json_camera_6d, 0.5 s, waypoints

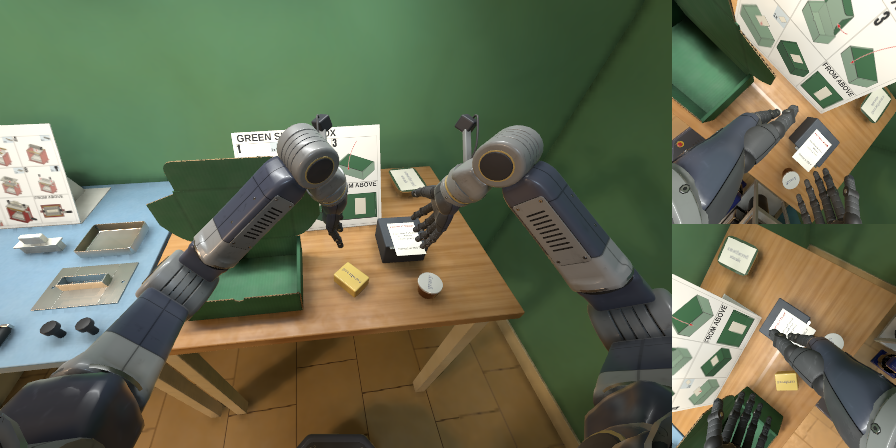R 129 -24 559, -82 22 53, 58 32 75, 34, tips 69 88 87, 32 131 110, 5 143 112, -22 135 108, -47 114 93. L 66 -25 560, 82 22 53, 57 -32 -76, 32, tips 68 -88 86, 32 -130 110, 6 -140 116, -21 -135 107, -46 -111 96. Base. Head 0 45. Camera 1460, 0 -71 -71
{"right": {"position": [0.129, -0.024, 0.559], "rotation": [0.002, -0.922, 0.386, 0.577, 0.316, 0.753], "gripper": 0.034, "thumb": [0.069, 0.088, 0.087], "index": [0.032, 0.131, 0.110], "middle": [0.005, 0.143, 0.112], "ring": [-0.022, 0.135, 0.108], "little": [-0.047, 0.114, 0.093]}, "left": {"position": [0.066, -0.025, 0.560], "rotation": [-0.003, -0.922, 0.387, 0.573, -0.319, -0.755], "gripper": 0.032, "thumb": [0.068, -0.088, 0.086], "index": [0.032, -0.130, 0.110], "middle": [0.006, -0.140, 0.116], "ring": [-0.021, -0.135, 0.107], "little": [-0.046, -0.111, 0.096]}, "base": [0.000, 0.000, 0.000], "head": [0.000, 0.785]}

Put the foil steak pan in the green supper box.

{"right": {"position": [0.133, -0.024, 0.561], "rotation": [0.002, -0.922, 0.388, 0.574, 0.318, 0.755], "gripper": 0.034, "thumb": [0.069, 0.088, 0.087], "index": [0.033, 0.134, 0.106], "middle": [0.005, 0.143, 0.112], "ring": [-0.022, 0.135, 0.107], "little": [-0.047, 0.113, 0.093]}, "left": {"position": [0.070, -0.025, 0.561], "rotation": [0.010, -0.923, 0.386, 0.574, -0.311, -0.757], "gripper": 0.032, "thumb": [0.069, -0.088, 0.086], "index": [0.033, -0.134, 0.107], "middle": [0.006, -0.143, 0.112], "ring": [-0.021, -0.135, 0.107], "little": [-0.046, -0.113, 0.094]}, "base": [0.093, -0.095, 0.019], "head": [0.000, 0.785]}
